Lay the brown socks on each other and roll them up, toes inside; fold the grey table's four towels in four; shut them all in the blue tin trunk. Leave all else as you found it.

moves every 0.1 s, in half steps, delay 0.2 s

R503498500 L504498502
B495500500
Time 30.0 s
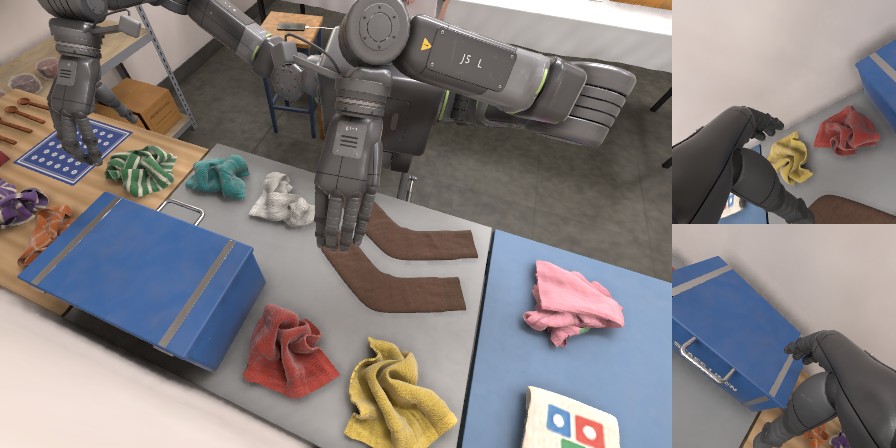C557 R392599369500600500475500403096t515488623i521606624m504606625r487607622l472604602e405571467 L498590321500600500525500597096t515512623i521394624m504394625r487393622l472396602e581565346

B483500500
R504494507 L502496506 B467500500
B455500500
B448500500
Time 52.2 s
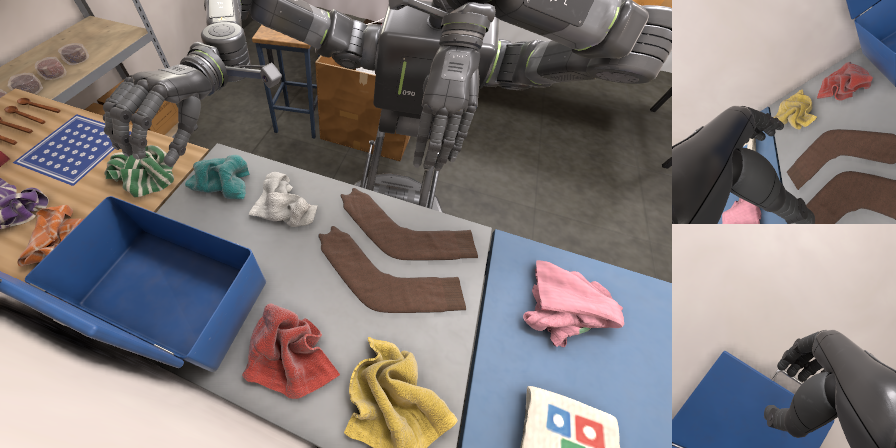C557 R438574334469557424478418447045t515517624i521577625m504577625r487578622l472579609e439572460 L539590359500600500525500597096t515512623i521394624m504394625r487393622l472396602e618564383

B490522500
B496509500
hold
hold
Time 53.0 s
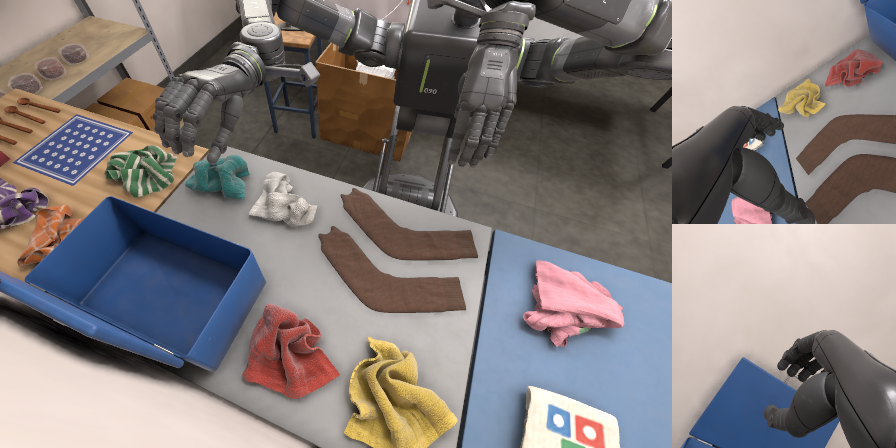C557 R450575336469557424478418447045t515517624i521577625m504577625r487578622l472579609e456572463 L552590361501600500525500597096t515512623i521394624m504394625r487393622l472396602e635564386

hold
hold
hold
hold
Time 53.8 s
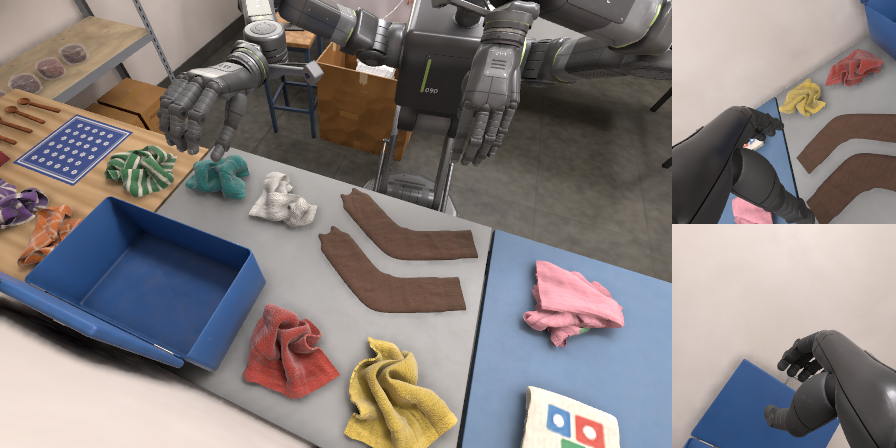C557 R452575336469558424479418446043t515518624i521576625m504576625r487576622l472578609e456572463 L552590361500600500525500597096t515510624i521396625m504396625r488395622l472397603e635565386

R523530509513488502500t501510498i499495499m500497499 L508526482498518501500t500488500i500511500m500512500r500512500l501505502
R529536512515484503500t500499500i499500500m500499500 L510532478498520501500t500488500i500511500m500512500r500512500l501507503
R533546514520482501500t500495501i500502501 L510538475500524500500t500486500i500512500m500512500r500512500l500512503
R534550515523480502500 L512542471500528500500t500488500i500511500m500512500r500512500l500515502
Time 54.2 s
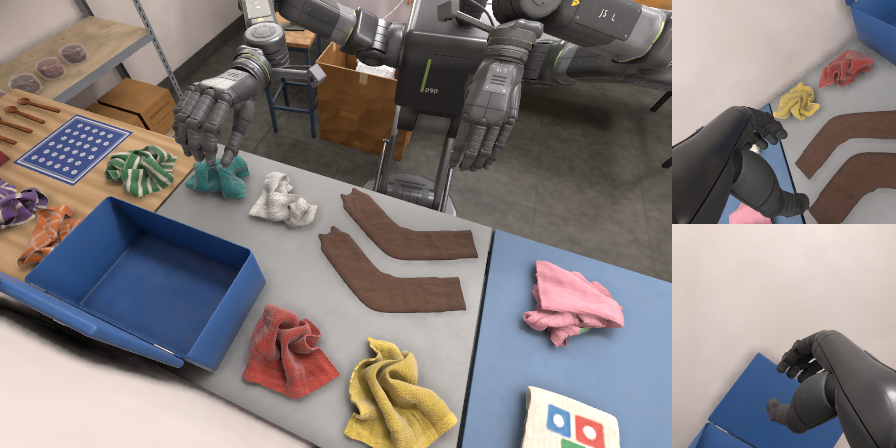C557 R455581337474563427484422439032t515526623i521572625m504574625r487575622l472577609e456572465 L553595358500600500536500593068t515495624i521412626m504412625r488411622l472406607e638568384

R537552516523478502500 L511544470500530500500t500496500i500502500m500501500r500505500l500509500
R538554517523478502500 L512546468501530502500t501484498i500507499m500504499r500504500l500506499
R540556516524480503500 L511546470501530502500t500499500i500503500m500503500l500500499
R539554514524480503500e519474494 L512546468498530501500t500495499i500505499l500502500e526540488
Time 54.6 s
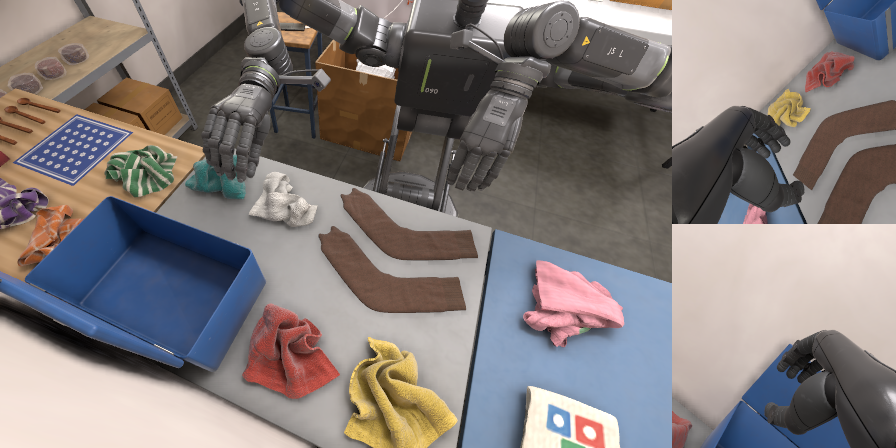C557 R462592341483573434494433426040t515520625i521575626m504574625r487575622l472577609e457569467 L555604351501600500553500585046t515483624i521422626m504422625r488423622l473421609e644577380

R539552514523478502500e545444485 L512544468498528501500t499505500i500499500
R539554514523478502500e566426475 L512544471500528500500t500503500i500499500
R533542514518484503500e572430470 L510536475500524500500t500503501
R526536512515488503500e562450468 L511530480500520500500
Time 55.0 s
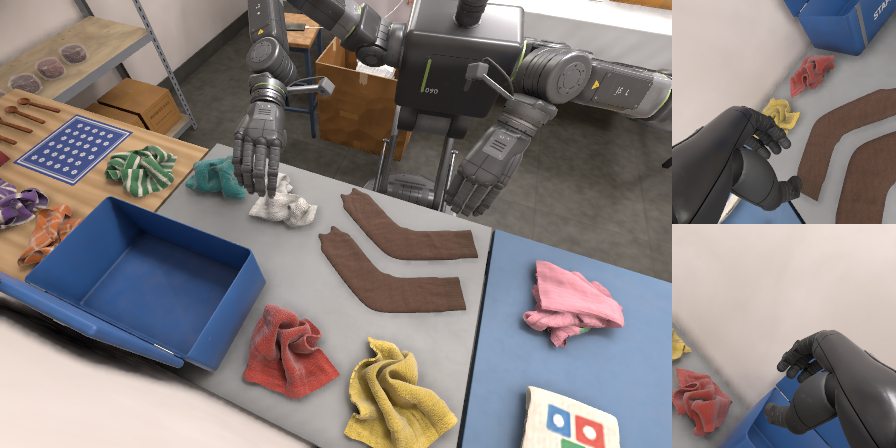C557 R471606344492584446509447416040t515519625i521575626m504574625r487575622l472577609e465558466 L557615344500600500571500570038t515479624i521426625m504426625r488425622l473423609e650587377

R522532510514488501500e546466471 L507526483498518501500
R523530509513486502500e524484476 L507524483498518501500
R525534510514486501500e507500481 L506526482500518500500
R525536510514486501500e500506482 L507528481500518500500
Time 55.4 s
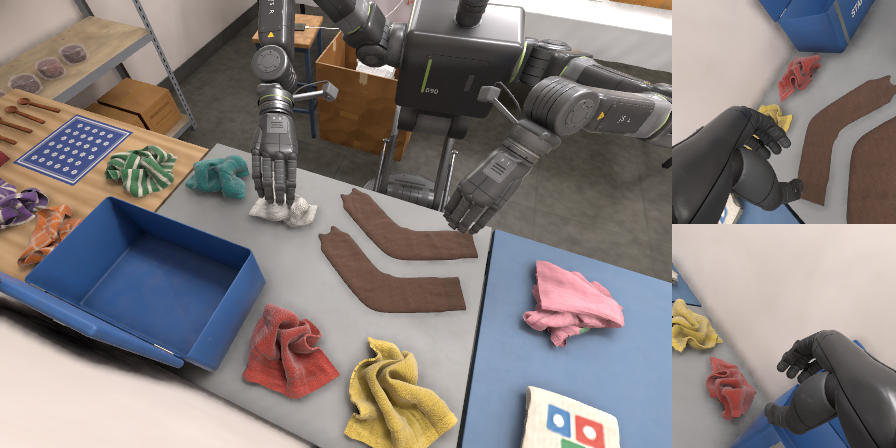C557 R475612346494588453516455412040t515519625i521575626m504574625r487575622l472577609e473551462 L558620340500600500579500561040t515480625i521426625m504426625r488425622l473423609e651591376

R528542511517486501500e497510479 L507532478500522500500
R533548511521482503500e496512474 L511538472501526502500
R537554513524480503500e495516470 L511544470501528502500
R539554514523480502500e495518470 L512546468500530500500
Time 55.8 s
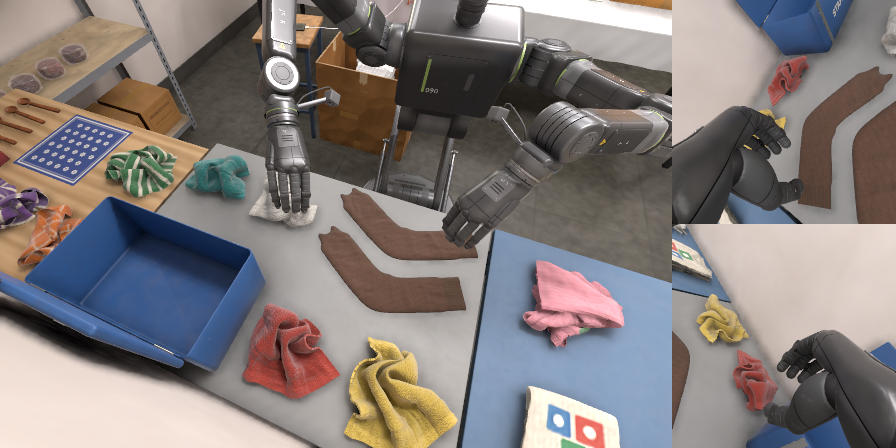C557 R480621348498593463526465410040t515519625i521575626m504574625r487575622l472577609e474552458 L559627336500600500587500549040t515480625i521426625m504426625r488425622l473423609e652597375

R539556514523480502500e494522468 L511546470500530500500
R537554513523480502500e493524467 L511544470498530501500
R536556514521480503500e491526462 L509544471498530501500
R536556514521480503500e491528462 L511546472500528500500
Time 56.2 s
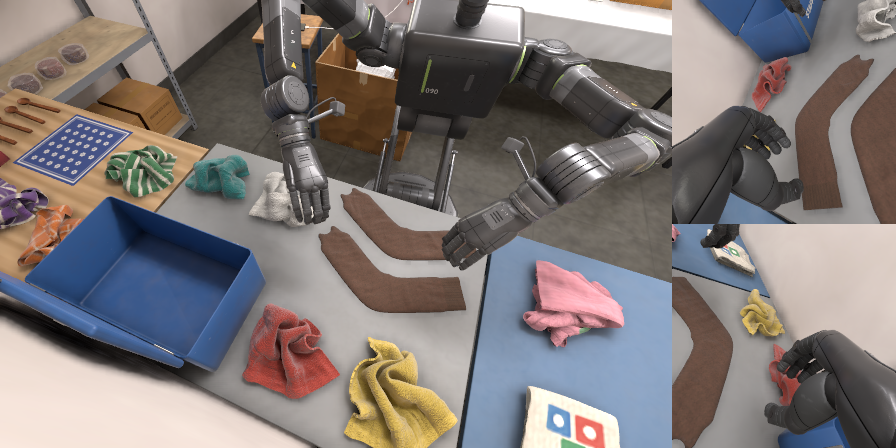C557 R488633351500598479539480410040t515519625i521575626m504574625r487575622l472577609e473555453 L561636329500600500596500530040t515480625i521426625m504426625r488425622l473423609e651604373

R535556513520482501500e491532462 L510546475500524500500
R529556509517484501500e493534464 L509550477500522500500
R523556509511488501500e491534468 L506550482498518501500
R518556508508490501500e488538471 L505550488497514500500
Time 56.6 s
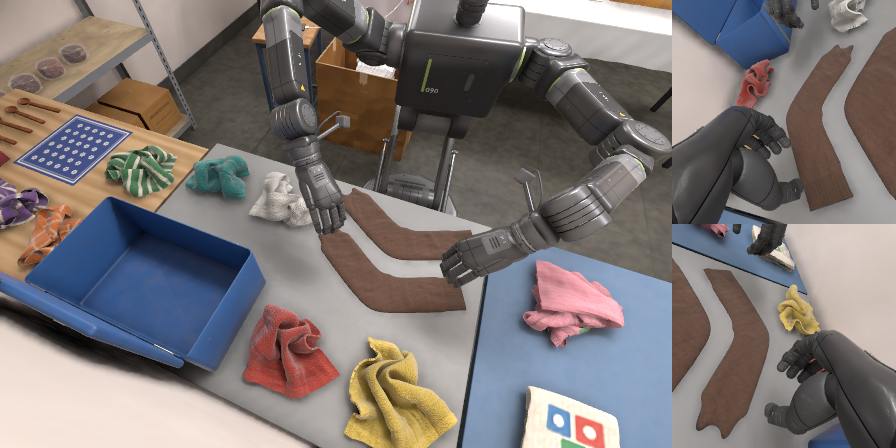C557 R494645354500600493551494414040t515519625i521575626m504574625r487575622l472577609e472560446 L563646323500600501599500511040t515480625i521426625m504426625r488425622l473423609e647611372

R514556507506494500500e483542475 L503552495499510498500
R507556505504496499500e483542477 L503554497
R503552503e486540478 L502552499500502500500
R501548502500500500500e489536481 L503548500
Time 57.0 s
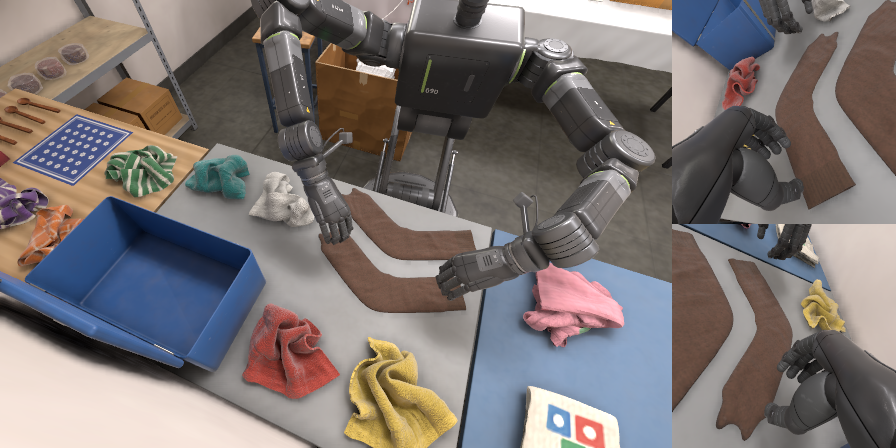C557 R498659356500600500557500418040t515519625i521575626m504574625r487575622l472577609e469569439 L564659320500600500600500502040t515480625i521426625m504426625r488425622l473423609e643618372

R501542502e490532485 L501542502
R503534503 L503534503
R501524502 L501524502
R501514502 L501516502
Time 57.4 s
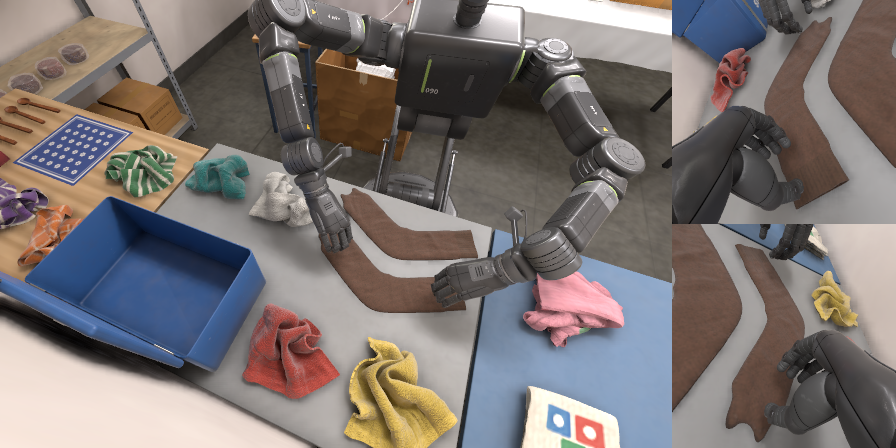C557 R498667356500600500557500418040t515519625i521575626m504574625r487575622l472577609e467574437 L564667320500600500600500501040t515480625i521426625m504426625r488425622l473423609e643621372

R501508502 L500508503
hold
hold
hold
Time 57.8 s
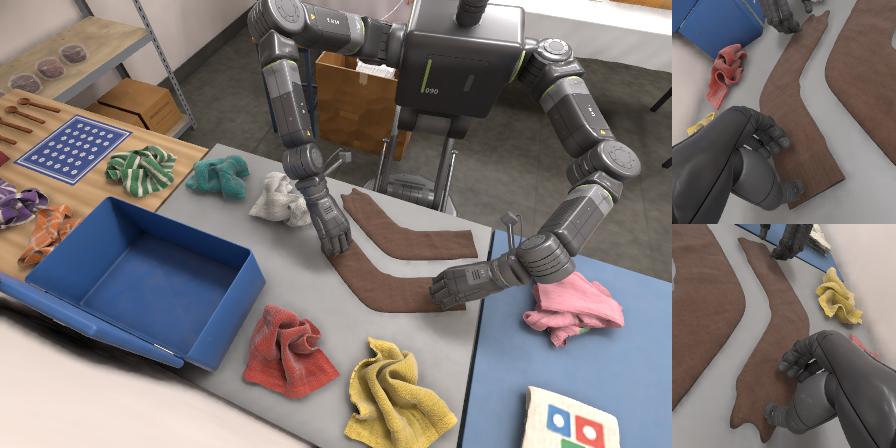C557 R498671356500600500557500418040t515519625i521575626m504574625r487575622l472577609e466577435 L564671320500600500600500501040t515480625i521426625m504426625r488425622l473423609e643624372

hold
hold
R500498500 L503496503
hold
L504496502
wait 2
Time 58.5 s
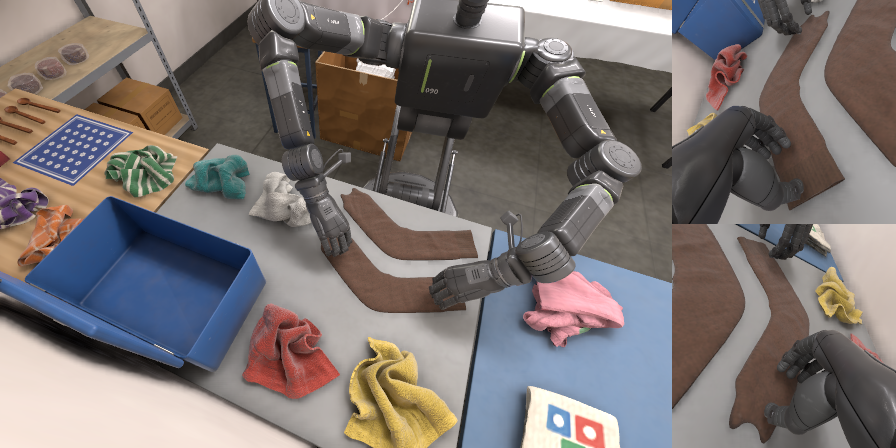C557 R498671355500600500557500418040t515519625i521575626m504574625r487575622l472577609e466577435 L564670320500600500600500501040t515480625i521426625m504426625r488425622l473423609e643624372

hold
R501500504 L501500504
R501502504 L501502504
R502506506 L501506504
R501510507 L501510504
R501512507 L500514506
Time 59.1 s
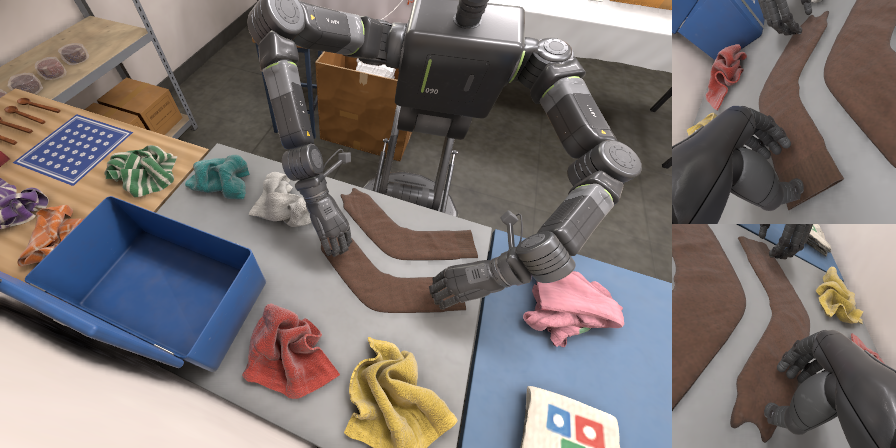C557 R498671356500600500557500418040t515519625i521575626m504574625r487575622l472577609e466577435 L564671321500600500600500501040t515480625i521426625m504426625r488425622l473423609e643624372

R501512507 L500514506
R501510507 L500512506
R501510504 L500510506
R501508502 L501508504
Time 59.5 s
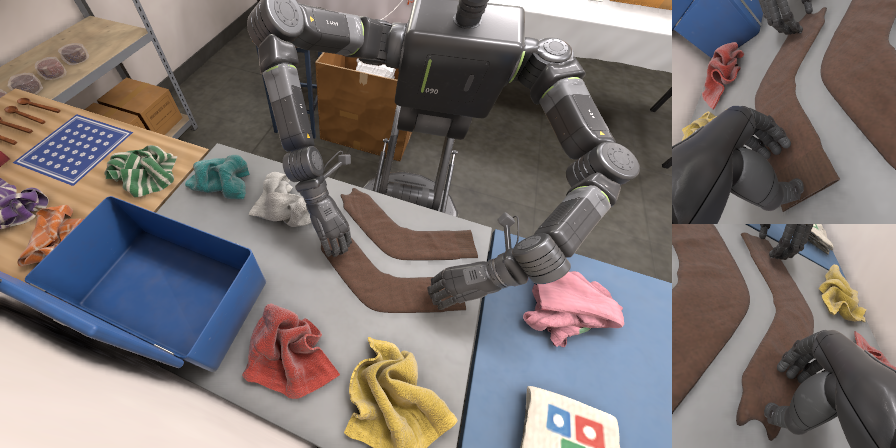C557 R497674357500600500557500418040t515519625i521575626m504574625r487575622l472577609e466579435 L564674321500600500600500501040t515480625i521426625m504426625r488425622l473423609e643626373

R501506502 L503506503
R501502502 L501504502
hold
R501500502 L501500502
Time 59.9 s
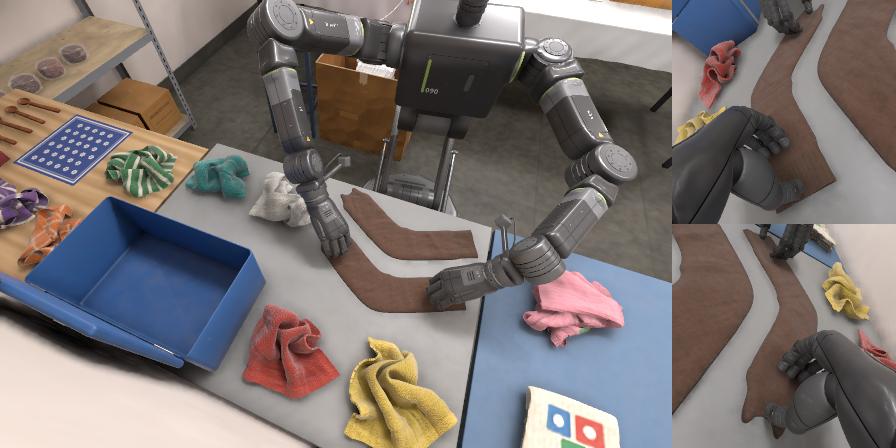C557 R497676357500600500557500418040t515519625i521575626m504574625r487575622l472577609e465580435 L564676322500600500600500501040t515480625i521426625m504426625r488425622l473423609e643627373

Ri500500499
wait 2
Ri500499500m499501501 Lt500501500
R501500502
L501500502
R501502502
L501502502
R501504502t500500499m500502500
hold
Ri500500501 L501504502i500500501
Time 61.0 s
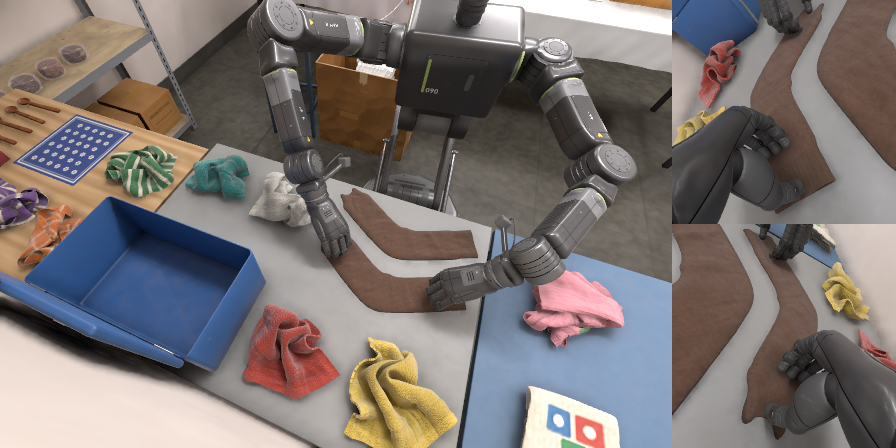C557 R497676357500600499557499418040t515519624i521574625m504574625r487575622l472577609e465580435 L564676322500600500600500501040t515481624i521426625m504426625r488425622l473423609e643627373

hold
Rm501502501
Ri500501500 Lm499499500
Rt500500501 Li500499500
hold
Ri500502500
Rt500501500i500499500m500500501r500498500l500498500 Lt500499500i500501500m500500501r500501500l500501500
Rt500504500i500498500r500495500l500494500 L501502502t500496499i500503499m501500500r500506500l500505500
R503502500t501510498i500495499m500498499r500494500l500494500 L498500501t501490499i500506499m501502500r500506500l500506500
R504502499t501517496i500491498m500495498 L496500501t501484497i500509498m500504499r500505500
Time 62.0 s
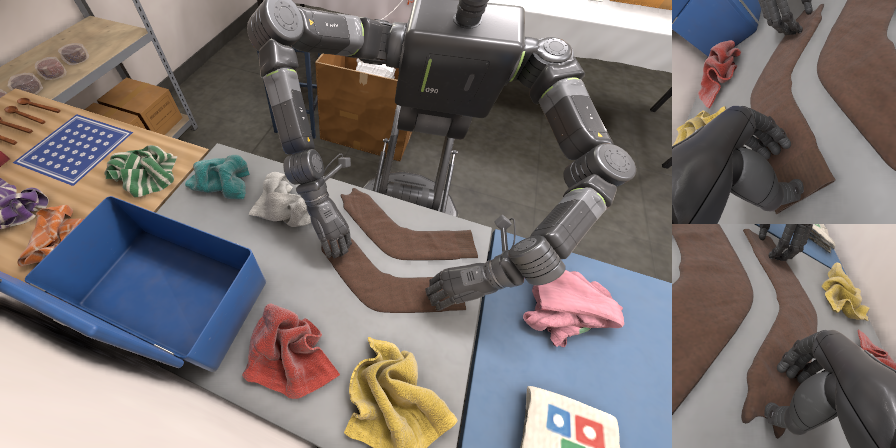C557 R498676357500600499557499418040t515520624i521574625m505575625r487574622l473577609e465580434 L564676322500600500600500501040t515481624i521426626m503426625r488425622l473424609e643627373

R504502499t501520495i500489498m500494499r500497500l500497500 L496500501t501480495i500511498m500506499l500503500
R504500499i500491498m500495499r500498500 L497500503t501484495i500510498m500506499r500503500l500503500
R503498497t501509498i500493499m500495500r500496500l500496500 L497498503t501490497i500508499m500505499r500504500l500504500
R503498497t501505499i500494499m500496500r500495500l500495500 L495498504t500495499i500506499m500505500r500505500l500505500
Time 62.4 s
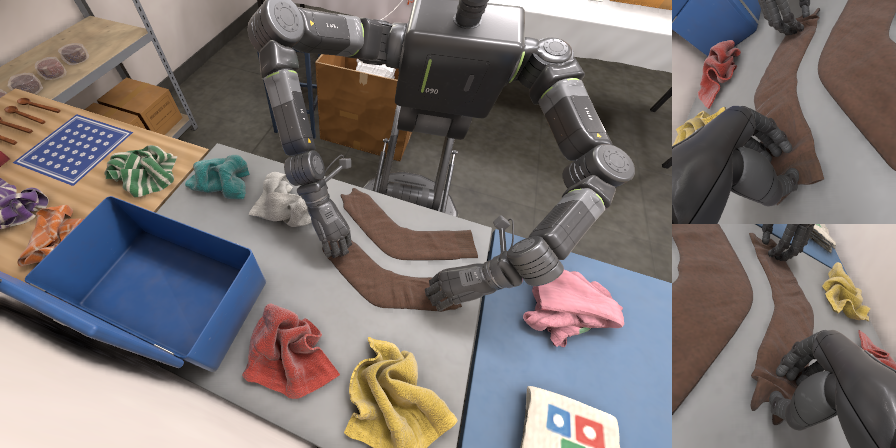C557 R498676356500600500557500418016t516536621i521565624m505570624r487568622l473570609e466580434 L563676322500600500600500501017t516465622i521435624m504430624r488432622l472430609e642627373

R503498497t500504499m500496500 L496498501t500497500m500504500r500504500l500505500
R506498498t500504499i499495499m500496500r500496500l500496500 L496498501t500496499i500504499m500504500r500504500l500504500
R506498498t500505499i499495499r500497500l500497500 L496498501t500496499i500504499m500503500r500504500l500503500
R505498496t500506498i500494499m500497500r500497500l500497500 L496498501t500495499i500505499m500503500l500503500
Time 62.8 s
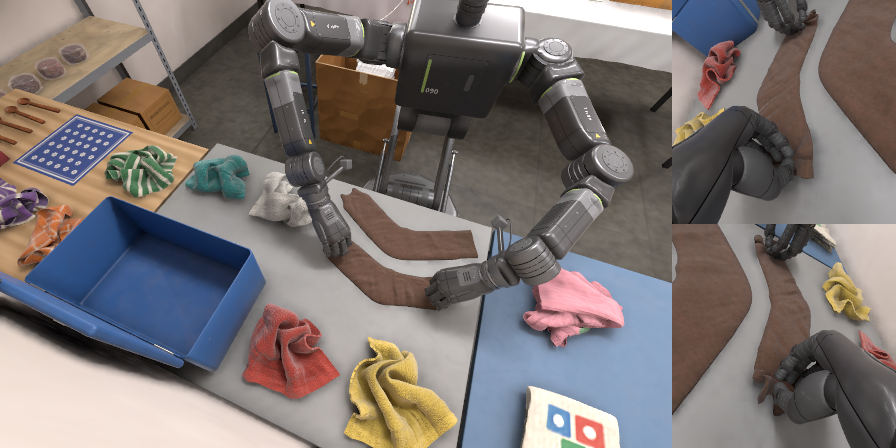C557 R498677356500600500557500418003t517544620i521559623m505564623r487563622l473565609e466580433 L562676322500600500600500501001t517456619i521442623m504437624r488437622l472435609e642627373

R505498496t501507498i500493499m500497500r500497500l500497500 L496498501t500494499i499505499m500503500r500503500
R505498496i500492498 L496498501t501494498i499506499l500502500
Rt501509497m500497500r500497500l500497500 L497500503t501493497i499506498m500504499r500503500l500503500
R503500497i500491497l500497500 L497500503t501493497i500506498
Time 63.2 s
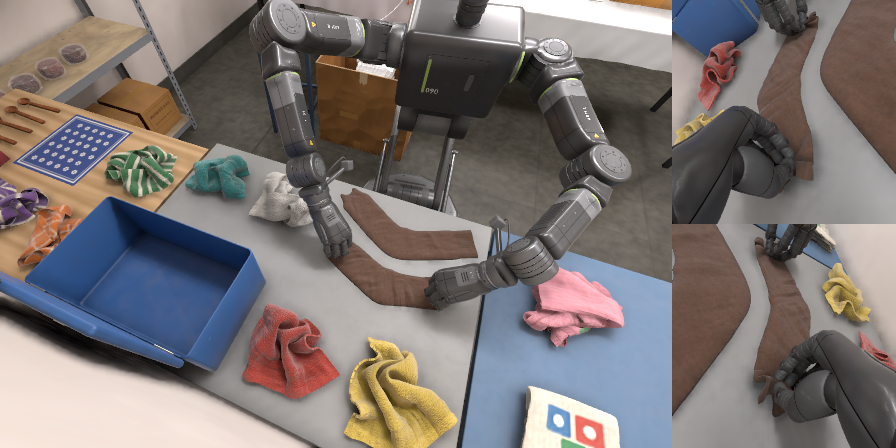C557 R499676355500600500557500418000t516544620i521558624m505560623r487559622l473561609e467580432 L561676322500600500600500501000t516455620i521444623m504440624r488441622l472439609e640627373

R505500496t500510496m500497499r500498500 L497500503r500502500l500502500
Rr500498500 L496500501i500507498m500503499
Rl500499500 L498500501t501493497r500501500l500501500
Rt501511496i499491497 Lr500501500
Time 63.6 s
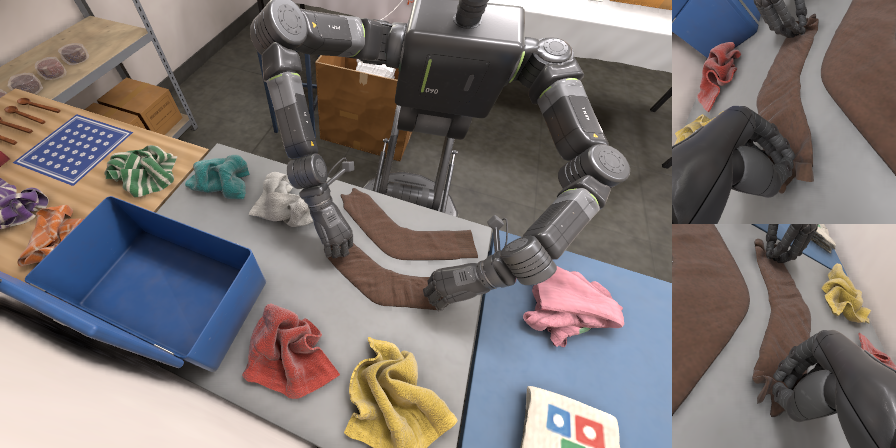C557 R500676354500600500557500418000t517544621i521558624m505558624r487556622l473558609e468580432 L560676322500600500600500501000t516453620i521445623m504442624r488444622l472442609e640627373

Rm500498500 Lt502492497i500508497m500503499r500502500l501502500
Ri499490497l500499500
Rm500497499r500499500
Rt501512495i499489496l500499500 Lt502491497
Rm500497499r500499500l500499500
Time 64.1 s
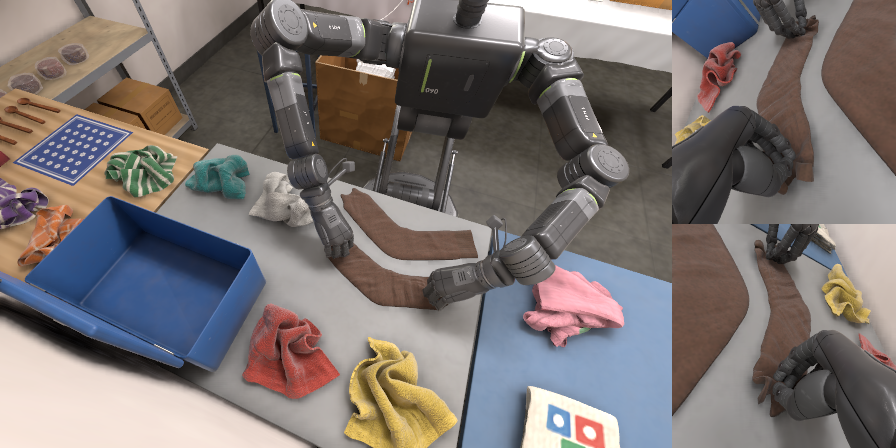C557 R500676354500600500557500418000t516544621i521558625m504557624r487554622l473556609e468580431 L559676322500600500600500501000t515453620i522445624m504443624r488447622l473445609e639627373

hold
R501498502r500499500 L501498502i499509497m501503499r500501500l500501500
R501494502m500497499 L501494502t502491496
R500486503 L501486502
R501474502 L503474500m500503499r500501500
R501464502i499488496 L503464503
R503460503l500499500 L503458503m500502500l500501500
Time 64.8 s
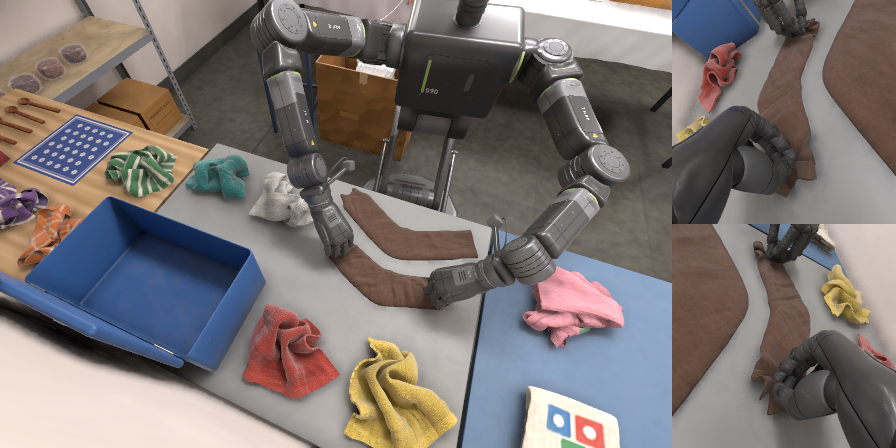C557 R500674354500600500557500418000t516544622i521558625m504556624r487553622l473555609e468579432 L559674322500600500600500501000t515452620i522446625m505445623r488448622l473446609e640626372

R502458506 L502456506i498510497e503476497
R504456507t501513495i500488496m500497499r500499500e499482514 L504456507t500511504i499498501m500497502r500501500e506474498
R506456510e496486517 L506458510t500506505i500503501m500502502r500505500l500505500
R508458512e500482516 L508458512t500504503i500505500r500501500l500501500
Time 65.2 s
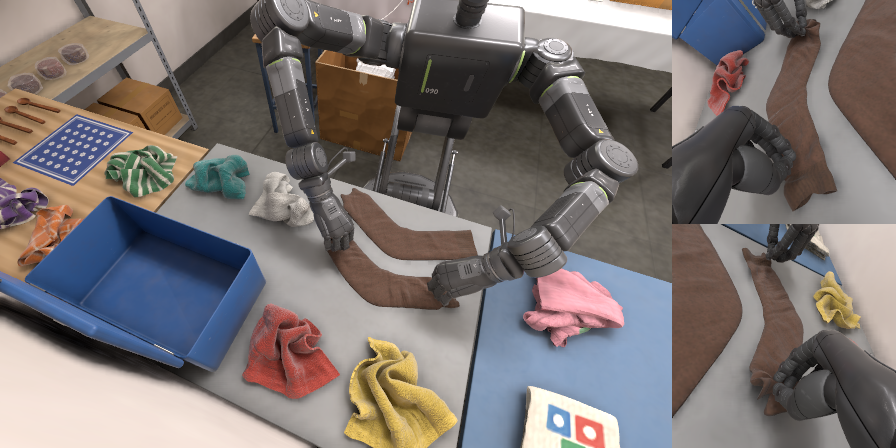C557 R500667354500600500557500418000t516544622i520557625m504556624r487553622l473555609e469575434 L560667322500600500600500501000t515452620i521445625m504446624r488448622l473446609e640623372

R509460513t501514494i499487495m500497499r500499500l500499500e504476517 L509458513t500498501m500505500
R510458515e506476516 L510458515t501493498i499506498m500502499l500498500
R509464513e502484514 L509466513t502486495i499508497m500503498
Rm500497499e502492506 Lt501495498i500504498m500500499
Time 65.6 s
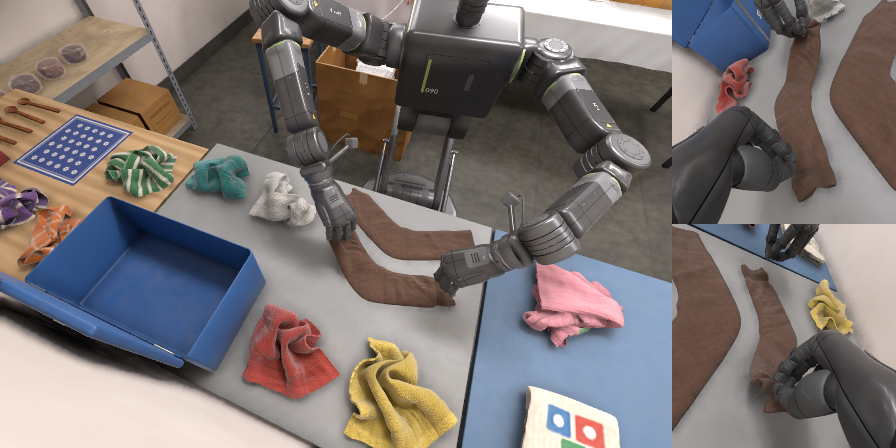C557 R502658357500600500557500418000t516544622i521557626m504555624r487552622l473554609e469569439 L561658325500600500600500501000t514458625i521448626m504448625r488450622l473448609e644618372

R503494503 Li500504499
hold
hold
hold
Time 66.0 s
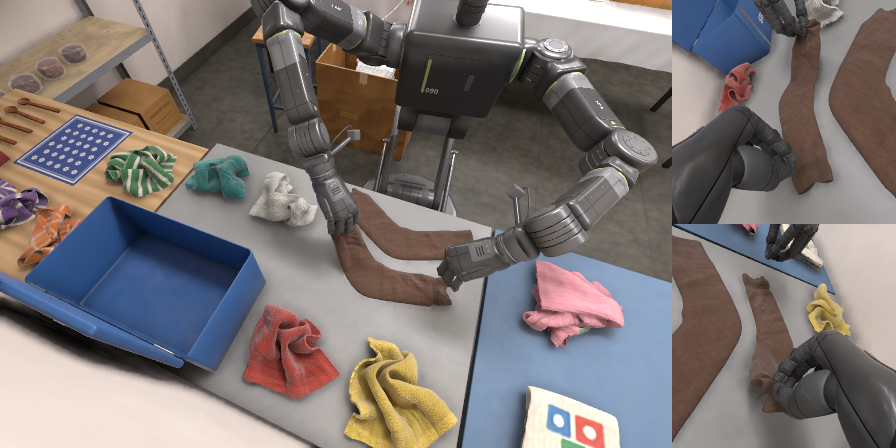C557 R502656357500600500557500418000t516544622i521557626m504555624r487552622l473554609e469568441 L562656325500600500600500502000t514457624i521448626m504448625r488449622l472447609e645617372

L500498503t501497499i500502499r500499500l500499500
L498502501500502500500t501507501i501490502m499491502r499491501l498491502
L496508501500504500500t501522501i501477501m499478502r500480501l498478502
L494510500500506500500t501529500i500472500m500475500r500472500l499474500
L493512498500508500500t500522499m500484499l501483499
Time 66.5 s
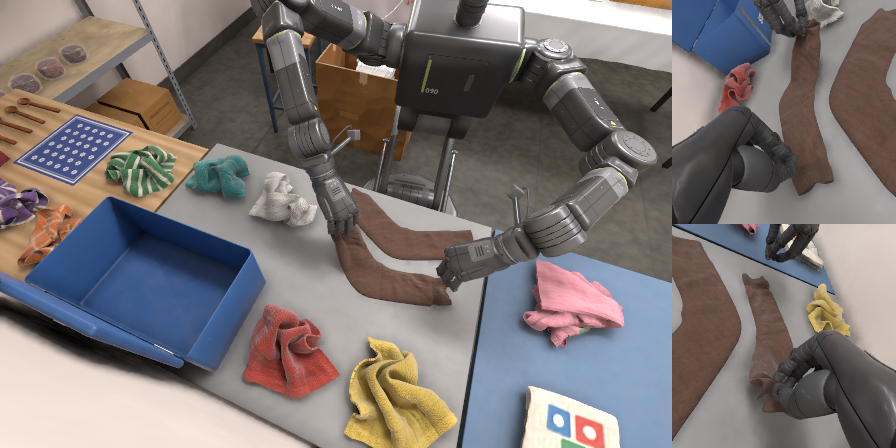C557 R502656357500600500557500418000t516544622i521557626m504555624r487552622l473554609e469568441 L561656325500600500600500501000t514460624i521449626m504446625r487447622l472445610e644617372

L492512499500510500500i499488498m500490499r500488499l502491498
L490514501500510500500m500495500l502495499
L492514499500508500500l501496499
L492514499498508501500
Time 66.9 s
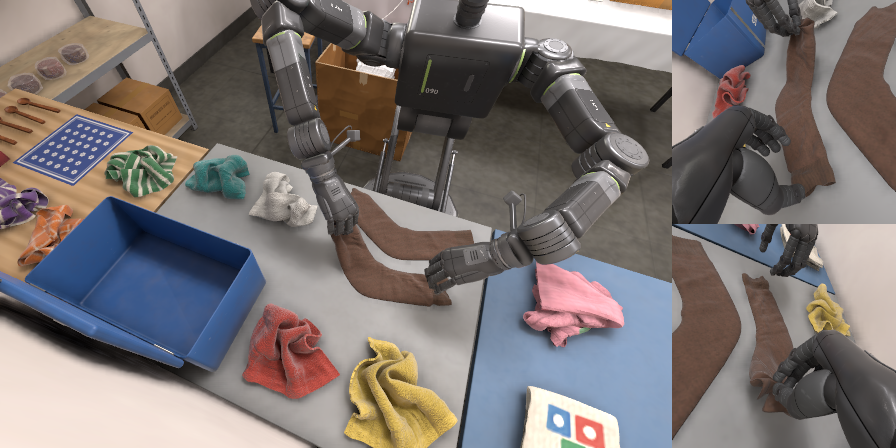C557 R502656357500600500557500418000t516544622i521557626m504555624r487552622l473554609e469568441 L560659325500600500600500496051t515487624i521421626m504421625r487419622l471420610e641618372

L492512499498508501500
L492512499500508500500
L492514499500508500500
L493514501500508500500
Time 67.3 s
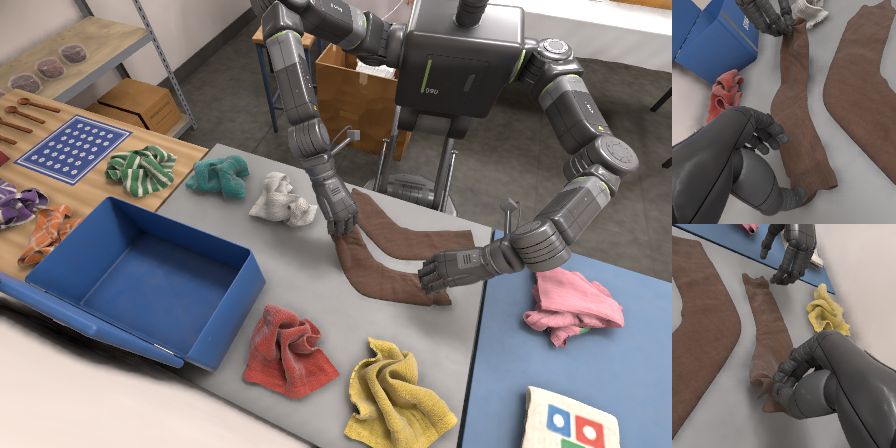C557 R502656357500600500557500418000t516544622i521557626m504555624r487552622l473554609e469568441 L557662324500600500599500489055t515488624i521418625m504419625r487418622l472416609e636620371

L493514501500508500500
L494516500
L497518500500504500500
L500520503
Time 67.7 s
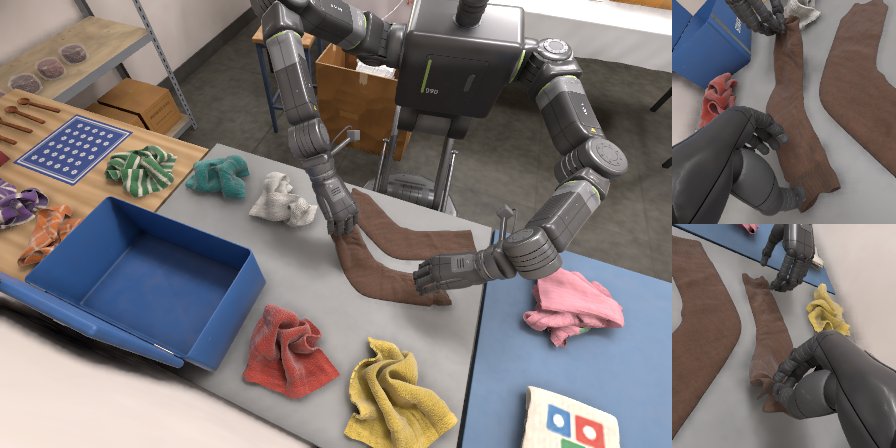C557 R502656357500600500557500418000t516544622i521557626m504555624r487552622l473554609e469568441 L555665324500600500599500484055t515488624i521418625m504419625r487418622l472416609e633621372

L501520502
L501520502
L501518502
L503518503
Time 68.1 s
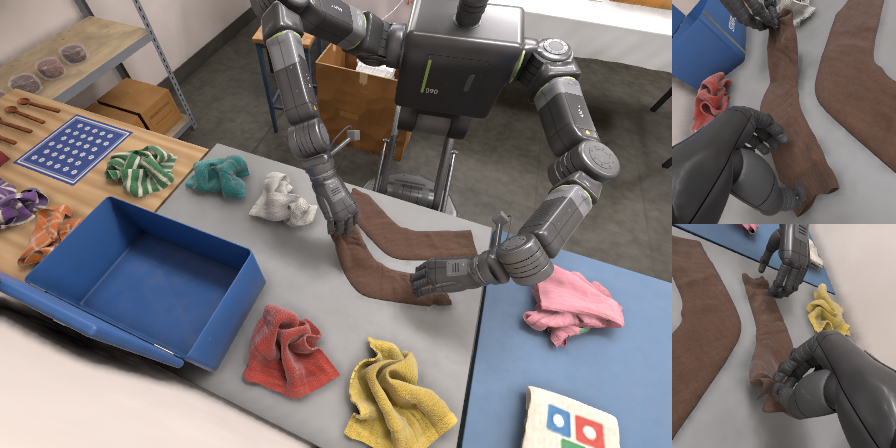C557 R502656357500600500557500418000t516544622i521557626m504555624r487552622l473554609e469568441 L555670324500600500598500482055t515488624i521418625m504419625r487418622l472416609e631624372

L504516502
L503512500
L501510502
L501508502
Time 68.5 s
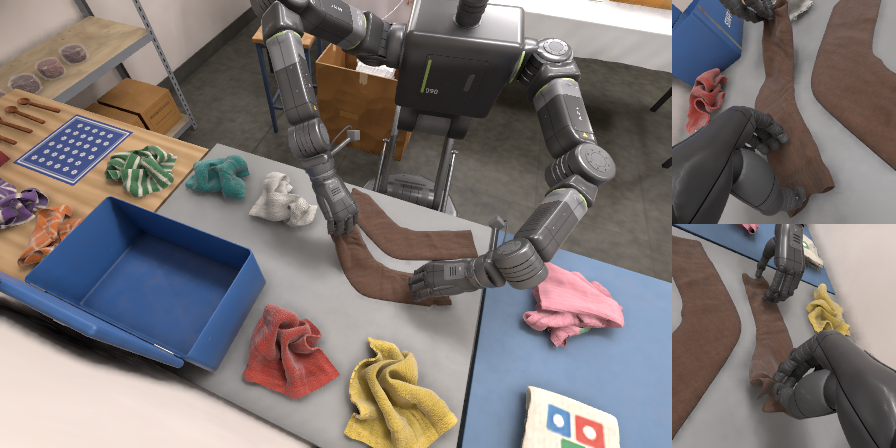C557 R502656357500600500557500418000t516544622i521557626m504555624r487552622l473554609e469568441 L555674324500600500598500482055t515488624i521418625m504419625r487418622l472416609e631626372

L503508503
L501504502
L501502502
hold
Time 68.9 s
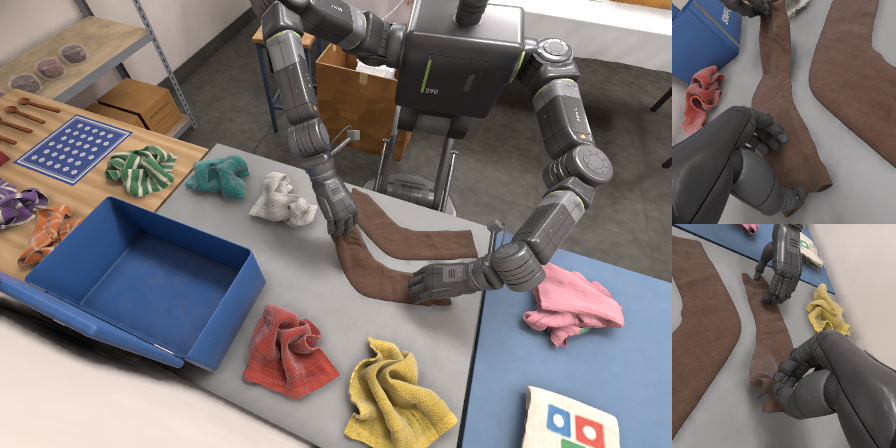C557 R502656357500600500557500418000t516544622i521557626m504555624r487552622l473554609e469568441 L555676324500600500598500482055t515488624i521418625m504419625r487418622l472416609e631627372

Lm500499500
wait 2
L500500503t500497500i500501500m500501500r500505500l500505500
Lt501490500i500504500m500502500r500506500l500506500
L498500504t501481498i500509499m500505499
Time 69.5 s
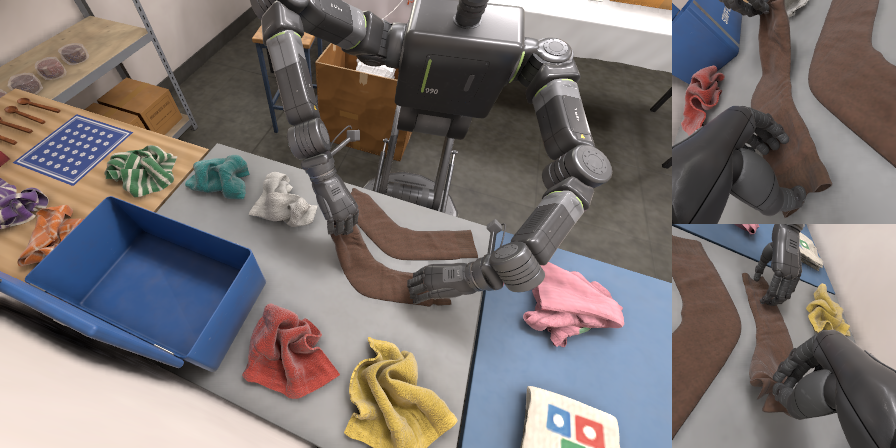C557 R502656357500600500557500418000t516544622i521557626m504555624r487552622l473554609e469568441 L555676324500600500598500482055t515488624i521418625m504418625r487418622l472416609e630627372

L497500503t502472494i500515498m500508499r500503500l500503500
L497500503t502474492i500516497m500510498r500505500l500505500
L497500503t501486496i500511498m500509499r500507500l500507500
Lt500500501i500504500m500505500r500508500l500508500
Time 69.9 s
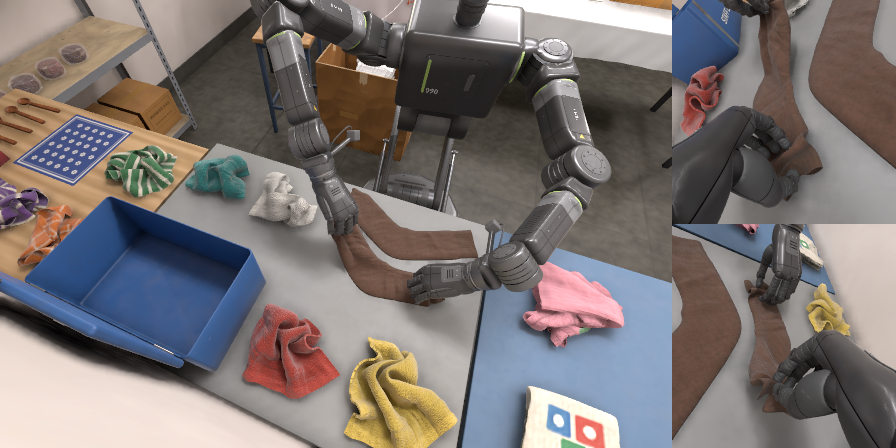C557 R502656357500600500557500418000t516544622i521557626m504555624r487552622l473554609e469568441 L554676324500600500598500482015t517460619i521433623m504427624r487425622l472423609e630627372

L498498504t499506504i500500501m500503501r500506500l500506500
L498496504t499509503i500498501m500500501r500502500l500502500
L497498503t499512503i500495501m500499501r500499500l500499500
L497498503t499513503i500494502m500498501r500497500l500497500
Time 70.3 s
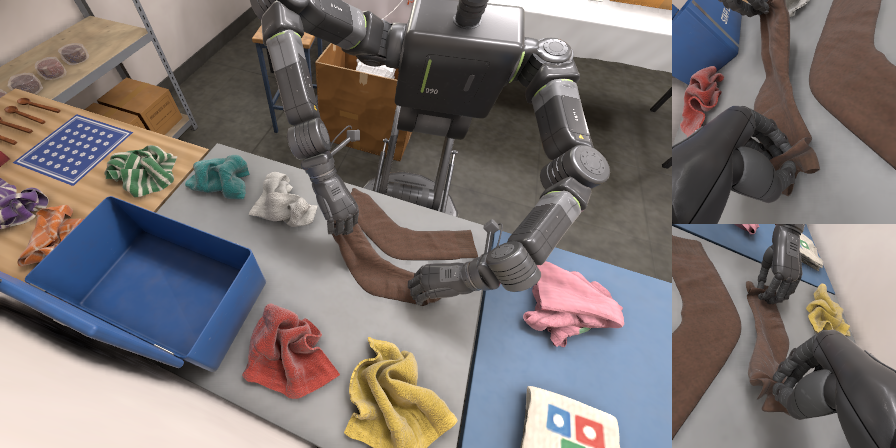C557 R502656357500600500557500418000t516544622i521557626m504555624r487552622l473554609e469568441 L553676324500600500598500482011t516461621i521437623m504433624r487433622l472431609e630627373

Lt499508502i500497501m500500501r500499500l500499500
L498498501t500499501m500499501r500504500l500504500
L498500501t501491499i500503500m500501500
L497500503t501483495i500507498m500503499
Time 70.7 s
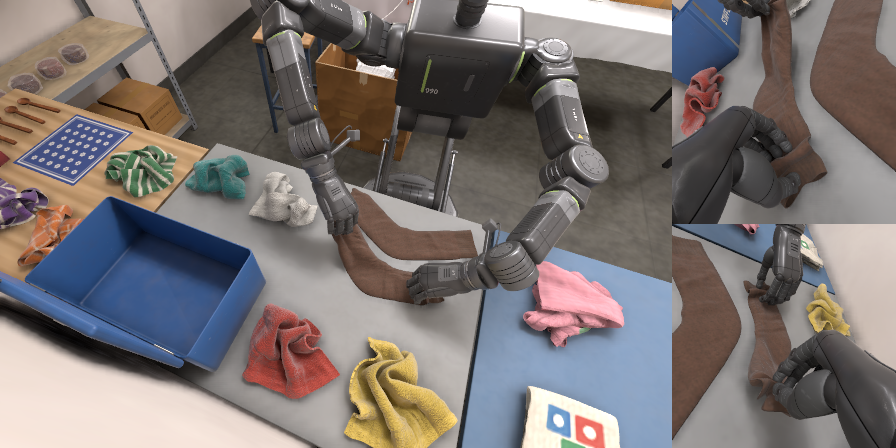C557 R502656357500600500557500418000t516544622i521557626m504555624r487552622l473554609e469568441 L552676324500600500598500482025t515473624i521433625m504432625r487432622l472431609e629627373

Lt502476491i500512497m500506498r500502500l501502500
L498500501t502480492i500511497m500506498r500502500l501502500
L498498501t502485494i499510497m500506499r500503500l500502500
L498498504t502485493i499512496m500505499l500502500
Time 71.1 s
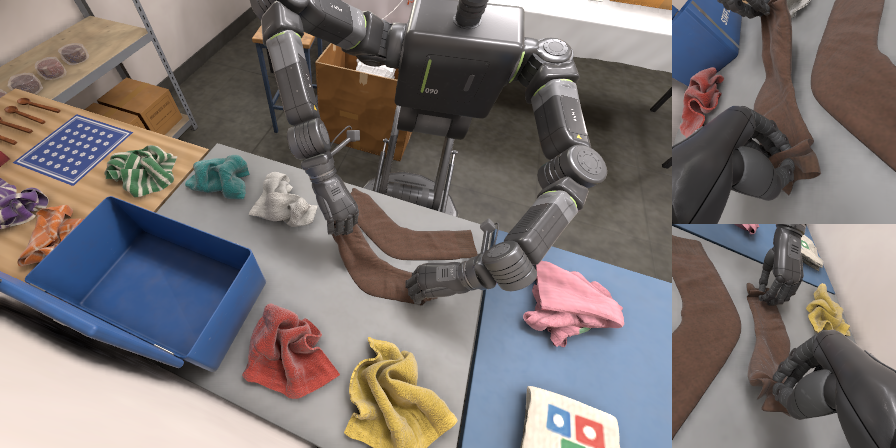C557 R502656357500600500557500418000t516544622i521557626m504555624r487552622l473554609e469568441 L552677324500600500598500482002t516455619i521439624m504437623r487436622l473435609e628627373

L498498504t502483492i499513496m500505499r500503500l500503500
L497498503t503482491i500515495m501506498r500503500l500503500
L497498503t503481490m501506498l500503500
L497498503i499516494m500506498r500502500
